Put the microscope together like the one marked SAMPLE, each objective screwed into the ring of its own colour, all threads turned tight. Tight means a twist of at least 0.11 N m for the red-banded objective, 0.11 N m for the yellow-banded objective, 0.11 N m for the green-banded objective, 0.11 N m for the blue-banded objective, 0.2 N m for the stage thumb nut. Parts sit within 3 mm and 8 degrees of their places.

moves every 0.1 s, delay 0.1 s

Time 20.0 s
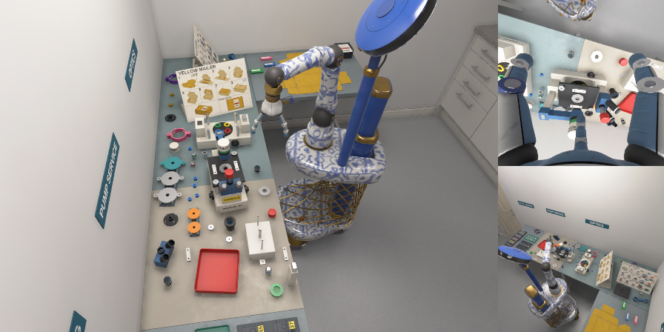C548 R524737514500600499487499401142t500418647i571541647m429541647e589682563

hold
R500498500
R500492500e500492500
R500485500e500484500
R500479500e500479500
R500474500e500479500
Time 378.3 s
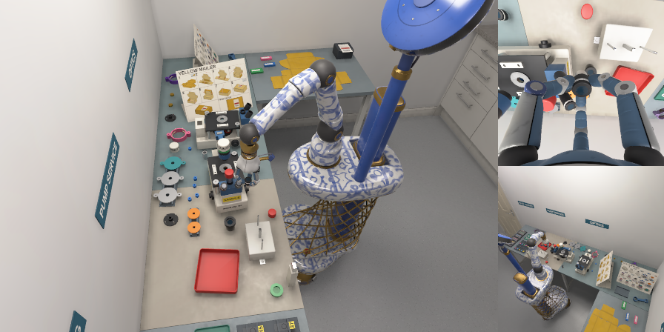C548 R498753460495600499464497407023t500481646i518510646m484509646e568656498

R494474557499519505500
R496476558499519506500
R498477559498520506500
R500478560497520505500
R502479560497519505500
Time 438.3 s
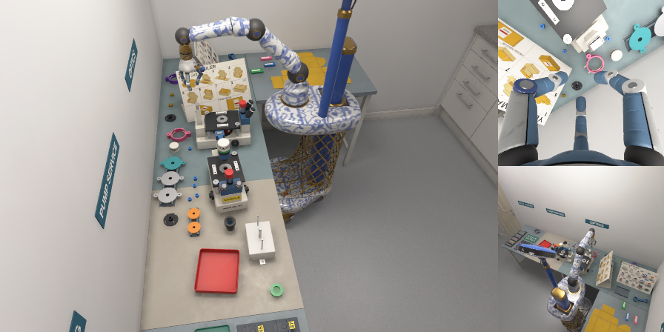C548 R426739597500600500412500453046t500469646i527516647m473516646e506676611

hold
hold
hold
B496500501
B484500502
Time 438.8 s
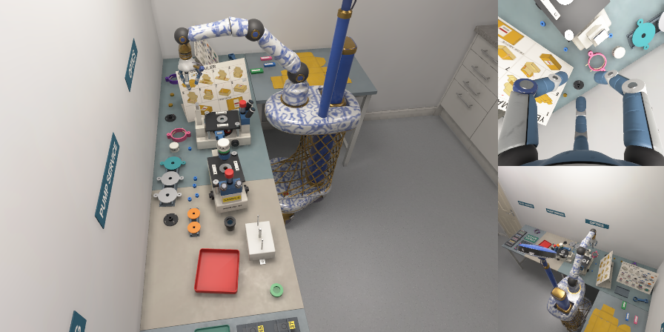C548 R426740598500600500412500453046t500469646i527516647m473516646e507677612

B472500504
B469500504
B478500503
B492499499
B501496490
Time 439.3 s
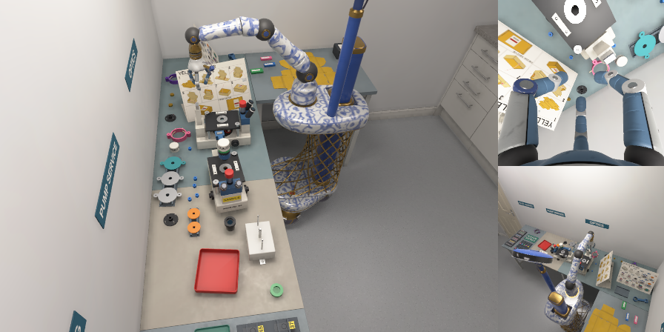C548 R439739598499600500412499452046t500469646i527516647m473516646e518677612

B503492478
B502488466
B502484455
B503480445
B503477437
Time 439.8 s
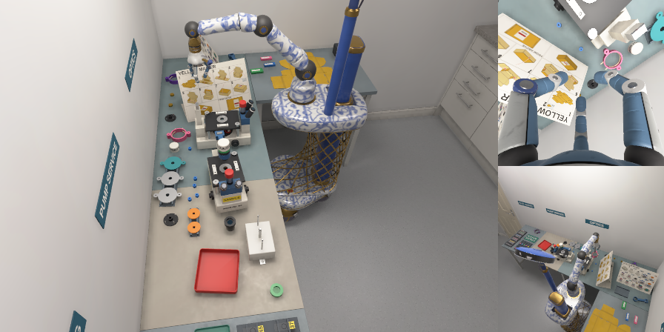C548 R434740622500600500407500463046t500469646i527516647m473516646e515677630

B503475430
B503474425
B503473424
B503472423
B503473424
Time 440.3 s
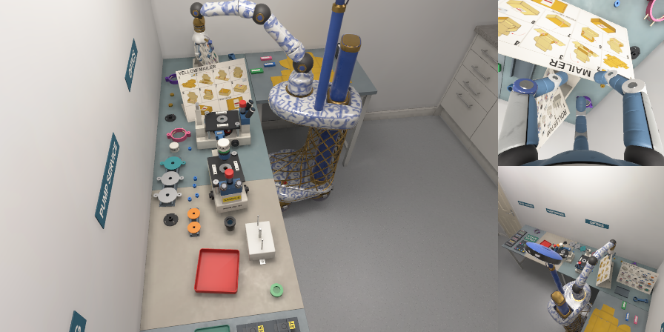C548 R437740678500600500401500489046t500469646i527516647m473516646e517677665

B503474428
B503477435
B502479441
B502483450
B502486461
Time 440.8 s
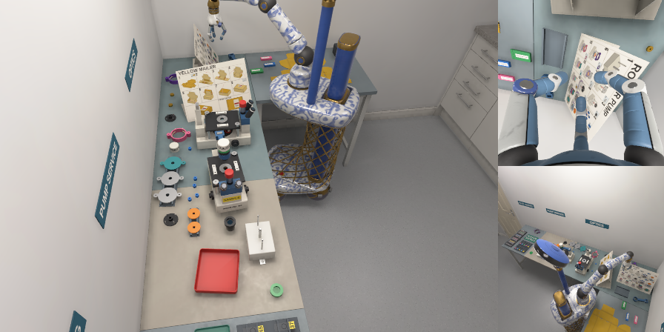C548 R454740728500600500401500514046t500469646i527516647m473516646e527677693

B502490473
B501495485
hold
hold
hold
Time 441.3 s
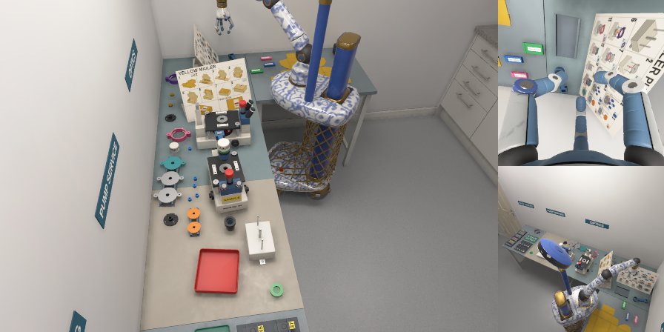C548 R460740741500600500402500521046t500469646i527516647m473516646e530677699

hold
hold
hold
R502509508
R505520518500501500500
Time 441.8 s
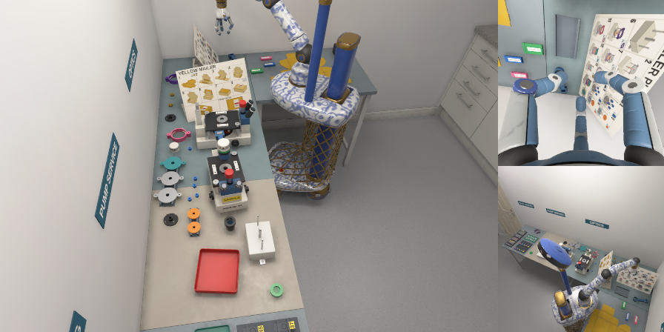C548 R460740741499600500402499521046t500469646i527516647m473516646e530677699

R508532529501504501500
R510540536501506501500
R511544540502508501500
R511546542503510502500
R512547542503512503500
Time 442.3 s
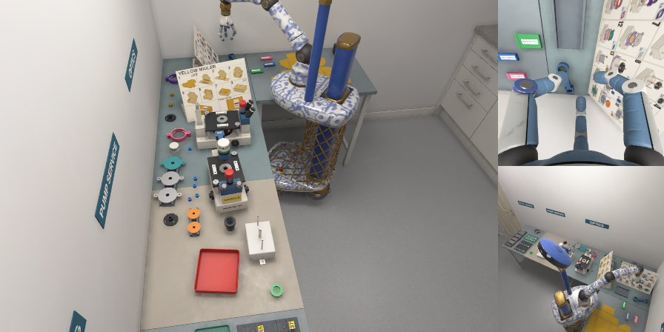C548 R465760759498600502405498531046t500469646i527516647m473516646e529683707

R512547542502513503500
R511547543503513503500
R511548542503512503500
R511548540502511503500
R510548539502509503500
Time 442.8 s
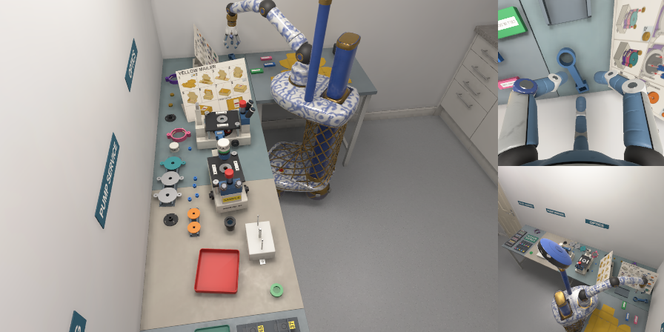C548 R471789784495600506416492553046t500469646i527516647m473516646e527702722

R508544534502507502500
R506537526502504501500
R503528517
R501517509
R500507503
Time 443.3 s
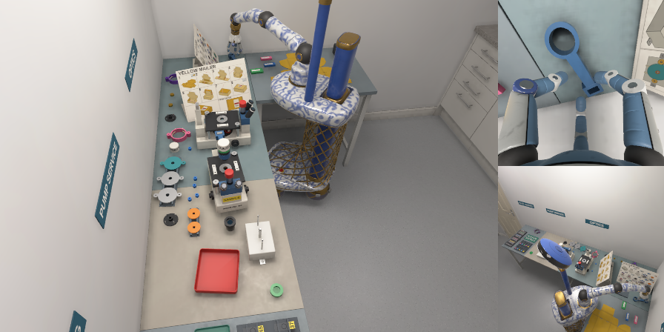C548 R474806796494599508420490559046t500469646i527516647m473516646e527718730

hold
hold
hold
R500510501499501501500
R501520501
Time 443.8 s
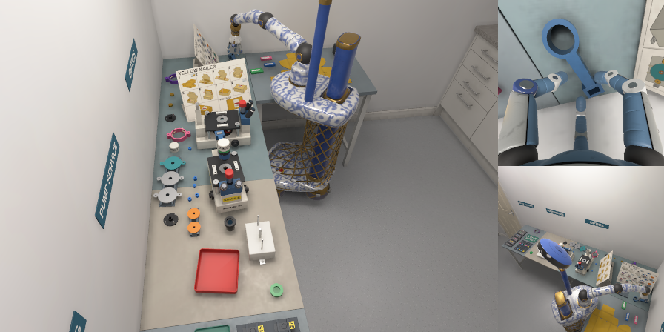C548 R474807796493599509420489559046t500469646i527516647m473516646e527719730

R501524502
R500521501
R499517501
R499513501
hold
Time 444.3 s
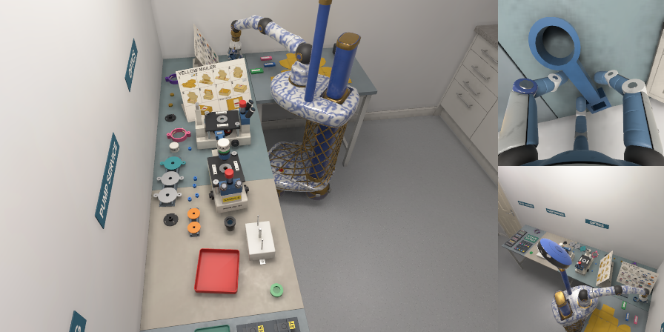C548 R474819797493599508420489559046t500469646i527516647m473515646e526729732

R500502500
hold
Rt500502500i497498500m502499500
Rt500505500i496497500m506496500
Ri496497500m508496500
Rt500504500i495497500m504498500
Rt500505500i495497500m504498500
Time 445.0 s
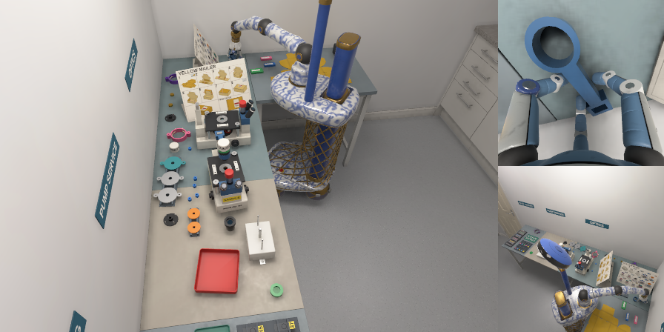C548 R474819797492599508420489559036t500474646i523513647m478512646e526730732

Rt500501500i499500500m501500500
Rt500507497i490494495m510494496
Rt500514494i482490490m518490491
Rt500517492i477487487m522488487
Rm518492489
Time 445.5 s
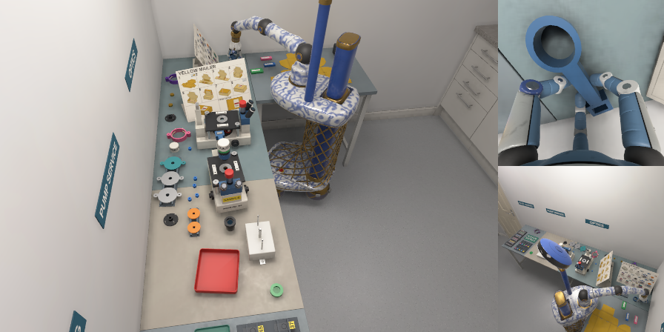C548 R474819797493599508420489559022t500481644i520512646m485505643e526730732

Rt500511495i477485486m514498494
Rt500507498i481486490m510505499
Rt500504499i483485491m507509501
R500498500t500502500i486486493m505511502
R501490499t500499500i490488494m502513502
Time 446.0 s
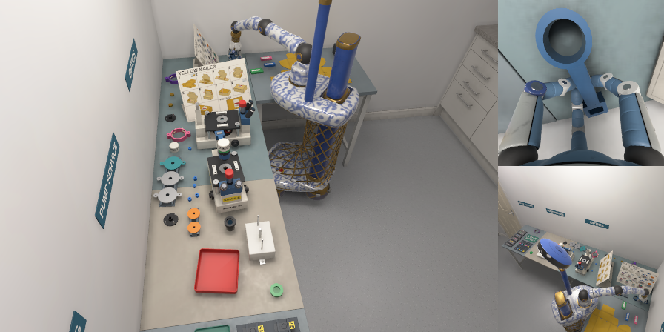C548 R474819797492599508420489559017t500485643i520513647m489499642e526730732

R501479498t500497501i492489495m500512503
R504466496500498499500t500496501i492493496m498510502
R507456492500495499500i491498497m499503501
R509448489499490498500i491499497m500501500
R510443487499485497500t500502500i489497496m503499499
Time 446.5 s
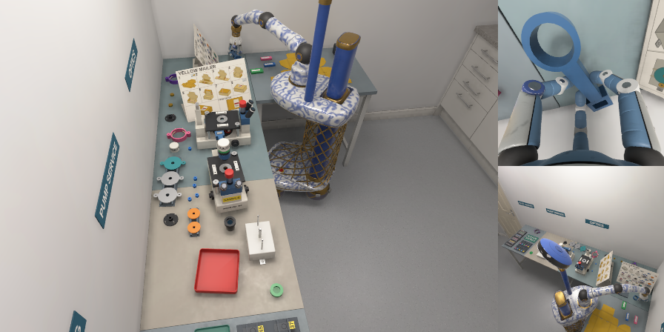C548 R476803795493599508417490555025t500480645i522511647m485507645e528711729

R510441487499482497500t500505498i486493494m508497496
R511442486498480497500t500506497i485492493m510497495
R512442486497479496500t500506498i486492494m510498496
R511443486498479496500t500504499i488493495m507501498
R511442485498479497500m506502499
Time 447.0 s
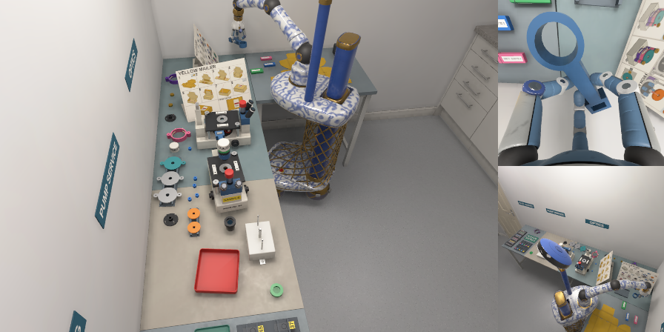C548 R482773787496600504403496523021t500482645i521511647m486505644e536692723

R512443485497481497500t500502499i489493495m504503499
R512445486498485497500t500501500i491494496m503504500
R511451486498489498500t500499500i493495497m501505500
R510463487499493499500i494495498m501505501
R508478491t500499500i495496498m500505501
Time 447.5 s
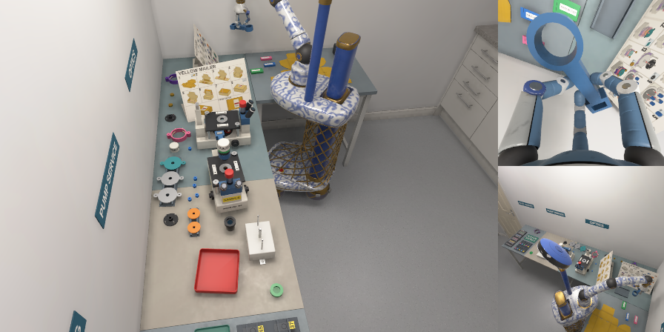C548 R488744779500600501400500495023t500481645i522511647m485506645e542680716

R504490495m500504501
R501497498499500500500i493498497m500501500
Ri492497497m502500499
Rt500501500i491497497m503499499
Rt500503499i490495496m506499498
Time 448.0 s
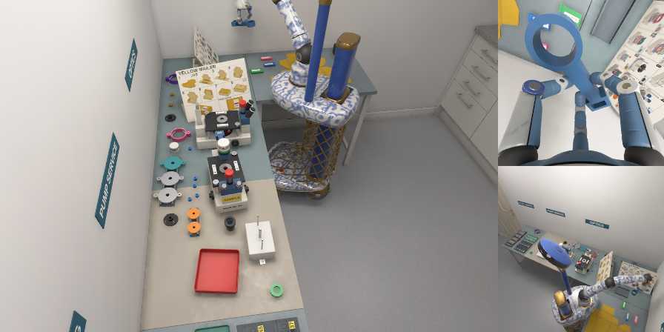C548 R490741777500600501400500494026t500480645i522511647m484507645e543679715

B499501506
R500499500m505500498 B498504517
Rt500501500i492496497m504501499 B497507530
Ri493496498m503502500 B497509541
Rt500500501i494496498m502503500 B495511551
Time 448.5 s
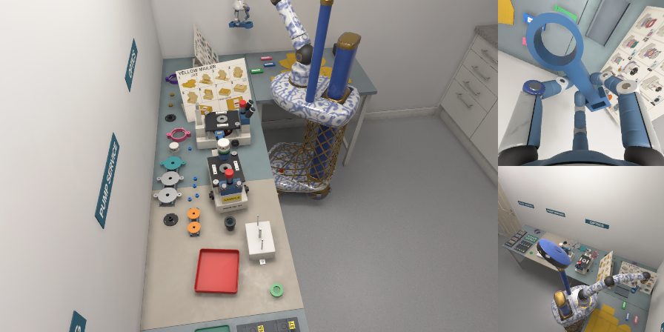C548 R482741768500600500401500487025t500480646i521511647m484507645e538679708

Ri495497498 B494513561
Rt500499500m501503500 B493515567
Ri495497498 B493516573
B492516576
Ri495498498m500501500 B492516577
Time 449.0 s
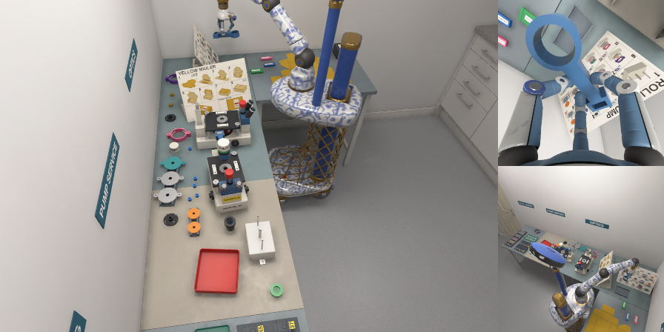C548 R458741730500600501407500464027t500479646i522511648m483509646e526679684

B492517577
B493516573
B493515568
Rm502501500 B494513562
Ri495497498 B495511554
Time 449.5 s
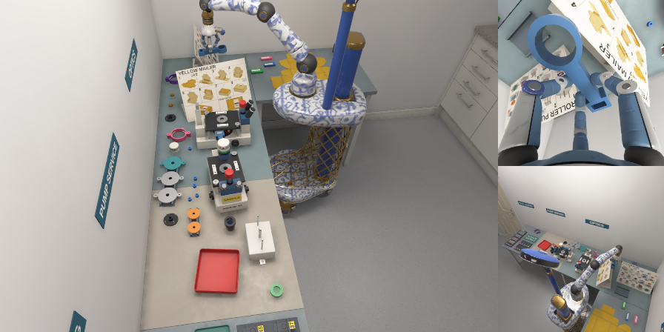C548 R444741685500600500419500441027t500479646i521512648m482508646e522679661

Rt500501500m503500499 B496510545
B497508533
Rm502501499 B498505521
B499502509
Rt500500499i496498499m501502500 B500503502
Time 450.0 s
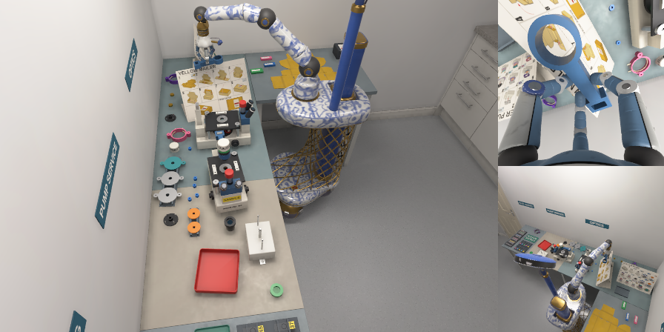C548 R441741656499600501429500430027t500479646i521512648m483508646e522679644

B501509500
B503517500
Rt500502500i494496497m503500499 B505525500
Rt500505498i489494495m507497497 B506532500
Rt500507498i487493494m509496496 B506538500
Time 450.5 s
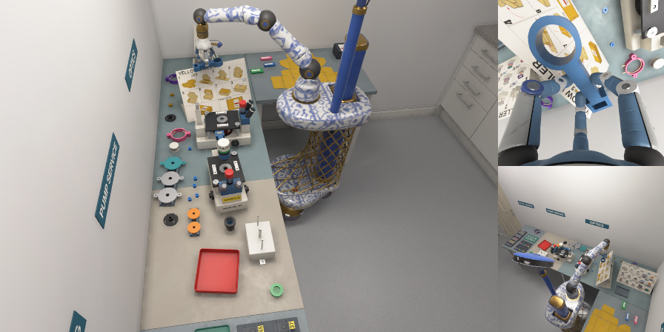C548 R441741649499600500429500430028t500479646i521512648m483509646e521679638

Rt500505498i489494495m508497497 B507544500
Rt500503499i490495496m506500498 B508549500
Rt500501500i492495497m503502500 B509553500
Rt500500501i493496497m502504500 B510557501
Rt500499500i494496497m501504500 B510560501
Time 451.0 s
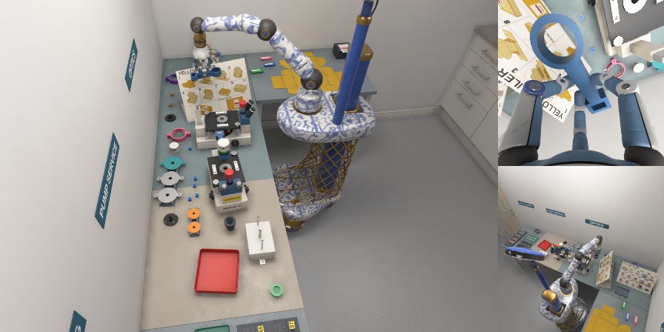C548 R440741621499600500429500430024t500481646i521512647m484506645e520679606

Ri495496498m501504500 B511562500
Rt500499500 B511562500
Ri496497498m500503500 B511563501
Rt500501500i493497498m502500500 B510563501
Ri493497497 B510559500
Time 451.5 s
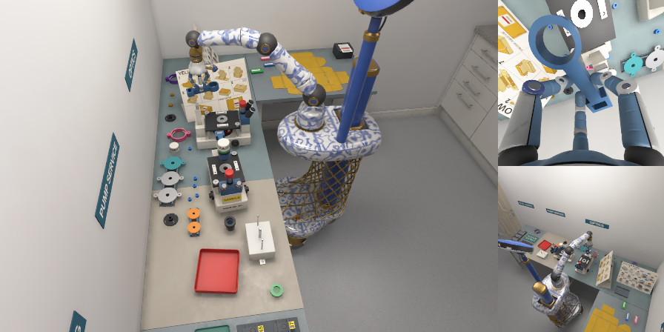C548 R439741586500600500429500429027t500479646i522512648m483508646e520679572

Rm503500499 B510556500
B509553500
Ri495497498m502502499 B508550500
Rt500500499i496497499 B508545500
Rm501502500 B507537501
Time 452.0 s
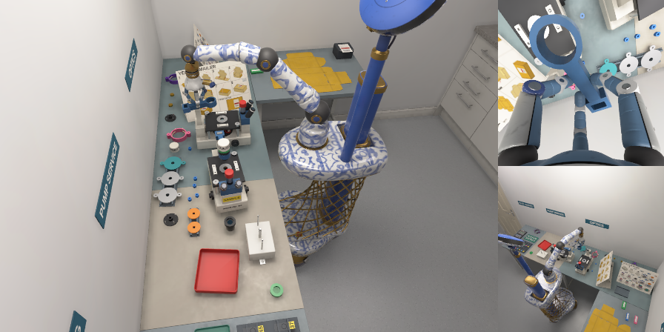C548 R438740556499600500429500429026t500479646i521512647m483508646e519679543

Ri495497498m502501500 B506532501
Rt500503499i491495496m505499498 B504525500
Rt500507498i487493494m510497496 B503517500
Rt500509497i485491492m512495494 B501510500
Rt500507498i485491493m510496496
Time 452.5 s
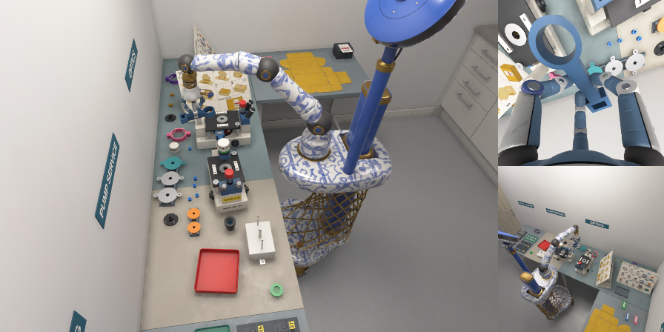C548 R438740542499600500429500429024t500481645i521511647m485507645e519679531

Rt500503499i488493495m506500498
Rt500501500i491494496m503504500
Rt500499500i492495497m501506501
Rt500498500i494495497m501506501
Rm500505501
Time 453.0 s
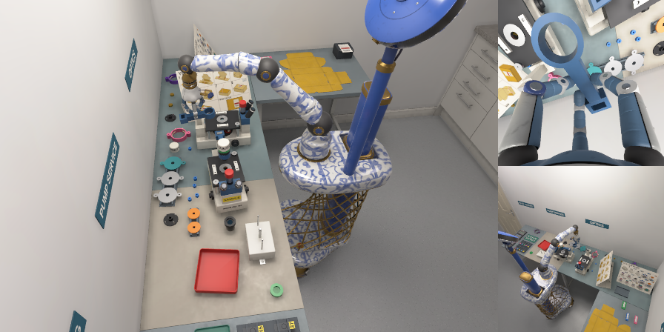C548 R438741542499600500429500429023t500482645i521512647m485505645e519679531

Rt500498501i495496498
Rt500500501i493498498m501501500
Rt500502500i491496497m504500499
Ri492497497m503500499
R501499505t500501499i493497497m502501499
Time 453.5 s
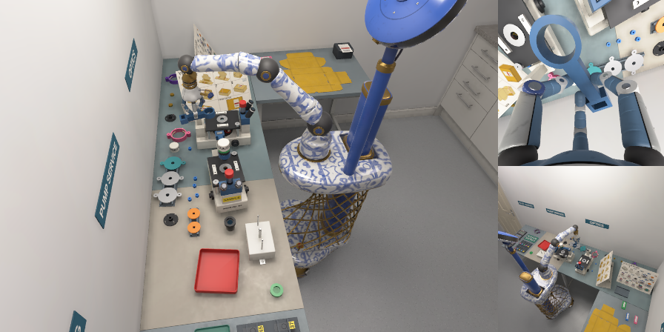C548 R438741542499600500429500429026t500480646i521512648m484507646e519679531

R505500517500501501500i494497498m501501500
R509501531500502503500t500499500i495497498m501502500
R512501545499503505500i496497498
R514501554499504507500m501502500
R515502558499505509500
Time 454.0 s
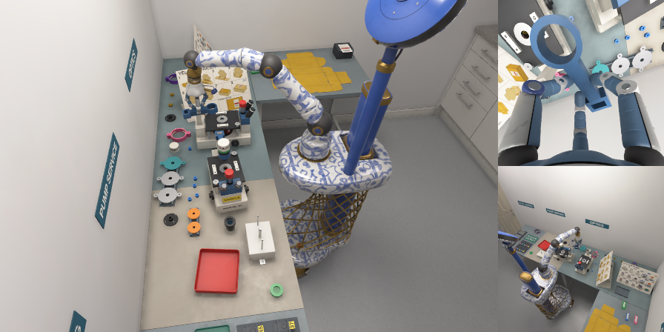C548 R441741557494600500427495432027t500479646i521512648m483508646e525675538

R516505557499506509500t500501500m502502500
R514509552499505508500i494497498m503501499
R509512542500503505500t500502500m504500499
R504513526500502502500m503500499
R501511512t500501499i495498498m502501499
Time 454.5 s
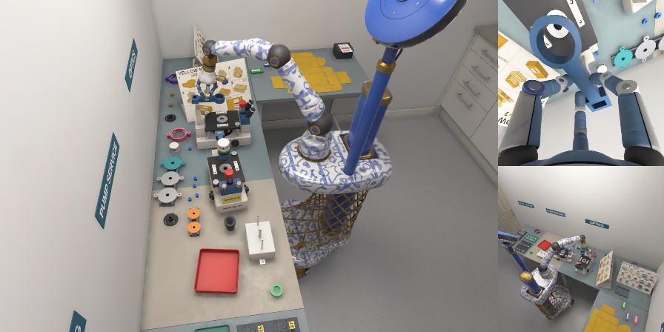C548 R447745583481598499423485438027t500479646i521512648m483508646e531673547

R500506503m501501500
Rt500500499
hold
Rt500502499i493496497m504499498
R500500500t500505499i490494496m508498497
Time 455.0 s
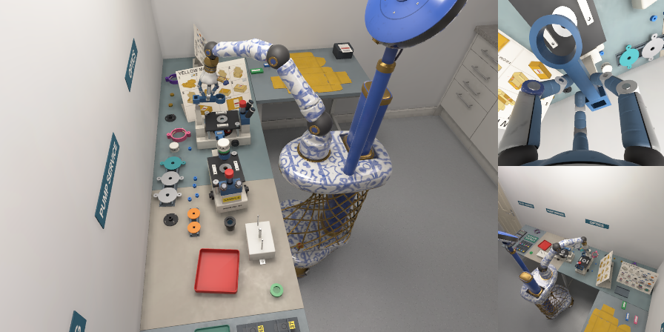C548 R448749586481598499423485438027t500479646i521512647m483508646e530674549

R500503500500499497500t500506498i488493495m509497496
R501507499500499495500t500506498
R500510499t500503499i490495496m506500498
R500509500500500499500t500501500i491496497m503502500
R500504500t500499500i493497497m502503500
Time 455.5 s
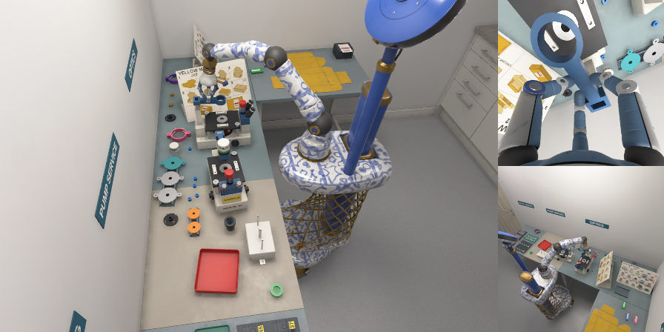C548 R448752586485599499423488438023t500481645i521511647m485506645e528676549

Rt500499500i494497497m501504500
Ri494497498m501504500
Rt500499500i495497498
R500501500t500501500i493496497m503502499
R500507500500500499500t500502500i491495497m505501499
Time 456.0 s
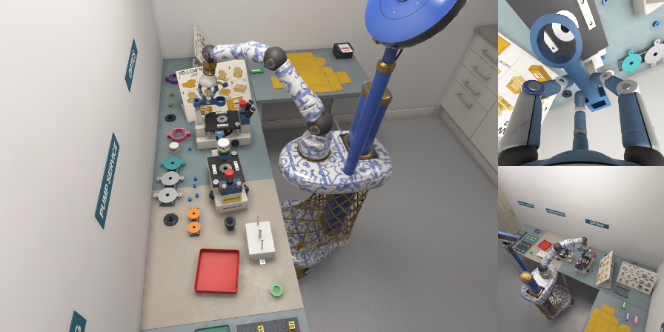C548 R448753586486599499423488438026t500479646i521512647m484508645e527677549

R500512500500499499500t500504499i489494496m506500498
R499513500500499499500t500503499i491495496m505501499
R500510500t500501499i492496496m504502499
R500506500i494497497m502503500
R499504500t500499500i494497498m501504500
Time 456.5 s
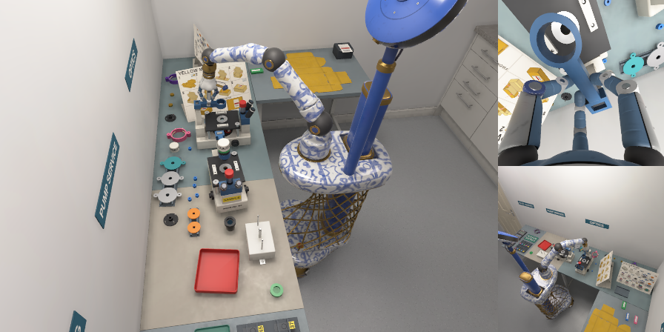C548 R448758586487599499423489437024t500480646i521511647m485506645e526678550

Rt500501500i492496498m503503500
Rt500504499i488494496m508501498
R499501500500500499500t500508497i484492493m512498495
R498502500500500496500t500506498i486493494m510500496
R498503499500501495500t500503499i492495497m506500498
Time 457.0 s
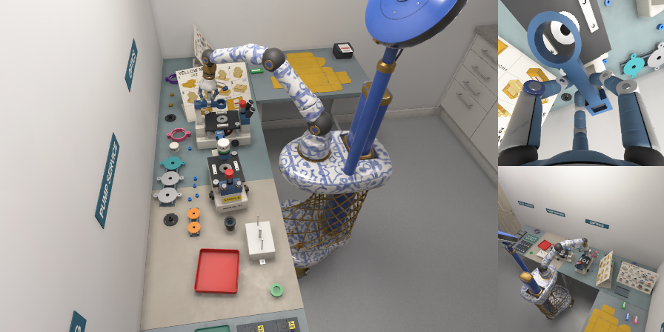C548 R447758586488599499423490437023t500481645i521511647m485506645e524680550

Rt500499500i498499499m500501500
R499503500501500499500t500498500i500501500m498501501
Rt500497500i501501500m497502501
Rt500497500i501501500m497503501
Rt500497501i502501500m497503501
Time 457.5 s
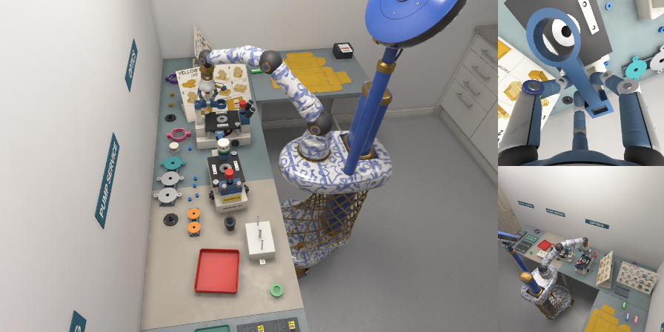C548 R447759586492600499422494437026t500479646i523512647m484506645e523681550

Rt500492501i505504500m491508501
Rm489509501
Ri502502500m489510501
Rm492508501
Rt500499500
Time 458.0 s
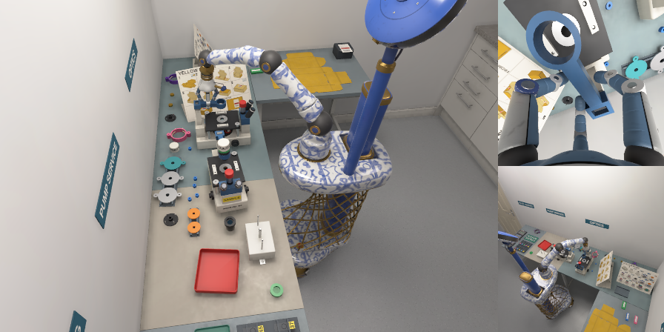C548 R447759586492600500422494437046t500470647i527515647m472515646e523681550

Rm498504500
Rm500503500
Rm501502500
Rm502501500
R500496499500500499500m503500500
R499487499m503500500
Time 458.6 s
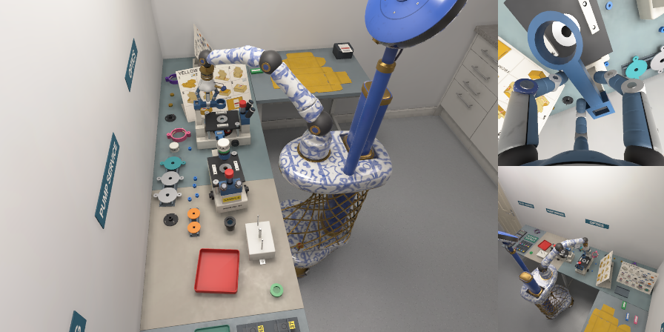C548 R447759586493600500422494437048t500470647i527515647m470518646e523681550

R497481499500500498500t500504500i495498499m503498500
R495479499500500498500t500510500i490495499m507496500
R492482498500500498500t500512500i489494500m510494500
R488489496500500498500t500512500i490494500m510494500
R483495495500499498500t500505500i496497500m510494500
